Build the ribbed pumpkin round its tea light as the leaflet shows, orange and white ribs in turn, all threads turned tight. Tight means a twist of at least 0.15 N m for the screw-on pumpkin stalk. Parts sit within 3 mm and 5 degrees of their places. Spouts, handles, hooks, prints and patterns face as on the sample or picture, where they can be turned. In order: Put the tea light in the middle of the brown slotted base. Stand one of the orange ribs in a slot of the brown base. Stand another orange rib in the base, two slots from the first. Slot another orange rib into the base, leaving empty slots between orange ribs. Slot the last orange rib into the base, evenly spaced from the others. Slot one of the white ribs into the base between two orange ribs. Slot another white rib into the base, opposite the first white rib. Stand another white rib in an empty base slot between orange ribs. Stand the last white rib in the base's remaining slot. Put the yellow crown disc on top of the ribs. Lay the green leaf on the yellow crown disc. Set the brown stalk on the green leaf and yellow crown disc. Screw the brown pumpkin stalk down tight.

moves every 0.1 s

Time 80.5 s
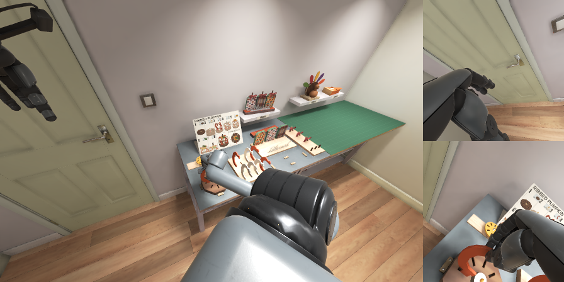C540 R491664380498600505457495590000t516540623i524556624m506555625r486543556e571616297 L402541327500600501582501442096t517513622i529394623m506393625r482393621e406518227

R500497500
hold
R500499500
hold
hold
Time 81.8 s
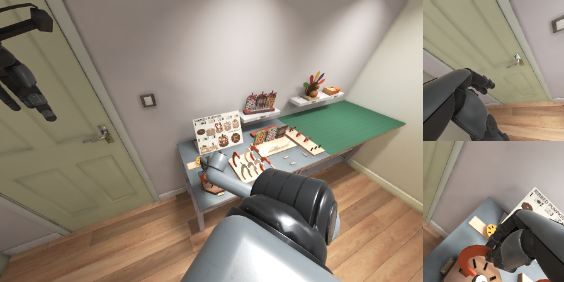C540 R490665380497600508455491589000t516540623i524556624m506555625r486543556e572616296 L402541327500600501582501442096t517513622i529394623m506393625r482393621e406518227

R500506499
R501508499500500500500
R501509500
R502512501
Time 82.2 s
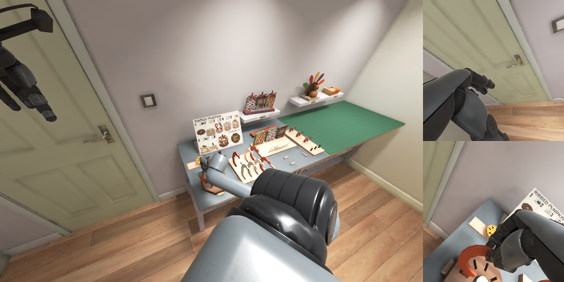C540 R489666380496599509454490588000t516540623i524556624m506555625r486543556e571616297 L402541327500600501582501442096t517513622i529394623m506393625r482393621e406518228

R502514501
R502513501
R501510500
R501510500
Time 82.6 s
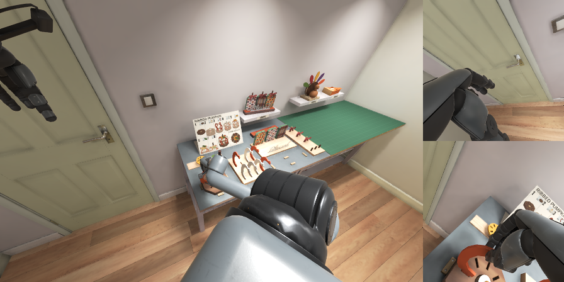C540 R490669380496600509454490588000t516540623i524556624m506555625r486543556e571617295 L402541327500600501582501442096t517513622i529394623m506393625r482393621e406518228

R501510500
R501510500
R502510500
R502512500
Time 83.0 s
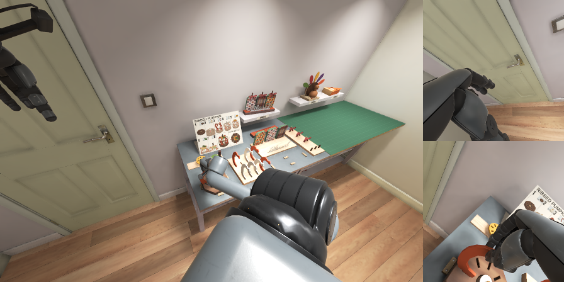C540 R489670380496599509454490588000t516540623i524556624m506555625r486543556e570617296 L402541327500600501582501442096t517513622i529394623m506393625r482393621e406518228

Re501499501
R502509500
R502507500
R502505500
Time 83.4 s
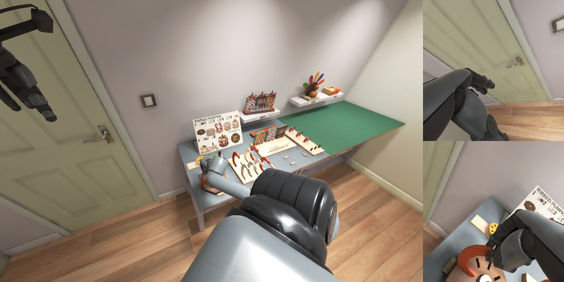C540 R489670380496599509454490588000t516540623i524556624m506555625r486543556e571617296 L402541327500600501582501442096t517513622i529394623m506393625r482393621e406518228

R502503500
hold
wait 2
R502505500
R502507501
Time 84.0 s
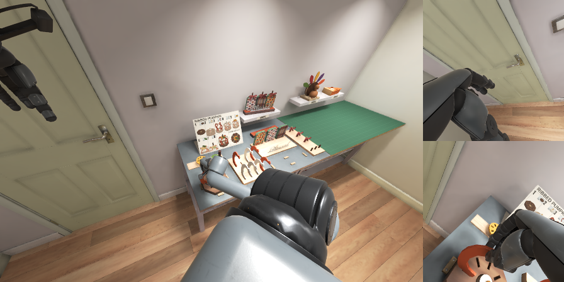C540 R490670380496600509454490588000t516540623i524556624m506555625r486543556e571617296 L402541327500600501582501442096t517513622i529394623m506393625r482393621e406518228

R503509501
R504511501
R504513501
R504515501
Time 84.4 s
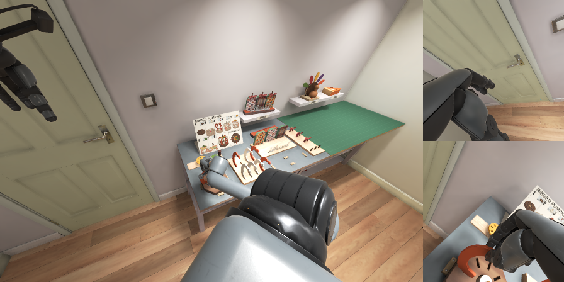C540 R490670381496599510454489588000t516540623i524556624m506555625r486543556e571617297 L402541327500600501582501442096t517513622i529394623m506393625r482393621e406518229

hold
R505513501
R505511501
R504508501
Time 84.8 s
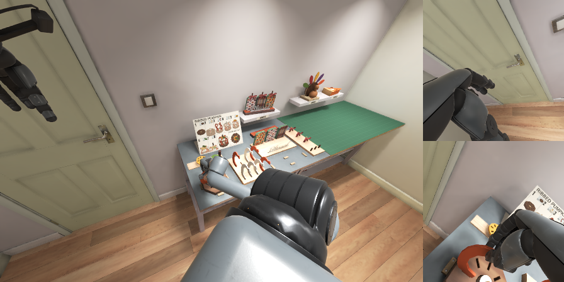C540 R490670381496599510454489588000t517540623i524556624m506555625r486543556e571617297 L402541327500600501582501442096t517513622i529394623m506393625r482393621e406518229

R504506501
R504504501
R503503500
hold
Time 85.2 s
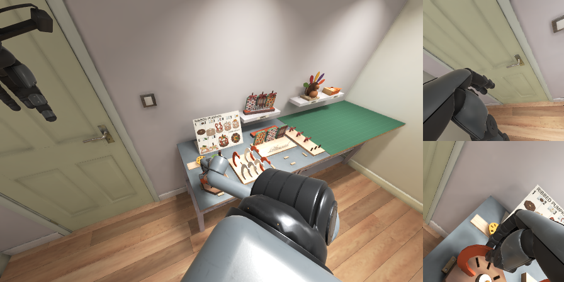C540 R490670380496600509454490588000t516540623i524556624m506555625r486543556e571616296 L402541327500600501582501442096t517513622i529394623m506393625r482393621e406518228

hold
hold
hold
R503506501
R503508501
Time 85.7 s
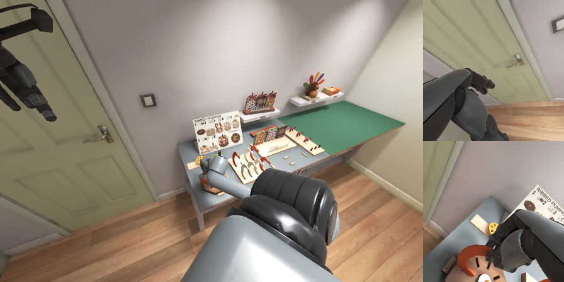C540 R490670380496600509454490588000t517540623i524556624m506555625r486543556e571617296 L402541327500600501582501442096t517513622i529394623m506393625r482393621e406518228

R503510500
R503512500
R504514501
R504516501
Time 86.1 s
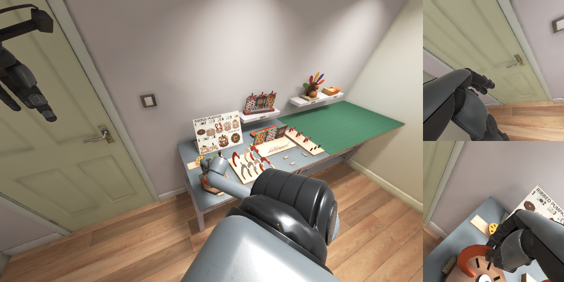C540 R490670381496599510454489588000t517540623i524556624m506555625r486543556e571617297 L402541327500600501582501442096t517513622i529394623m506393625r482393621e406518229

R505518501
R505519501
R506518501
R506517501
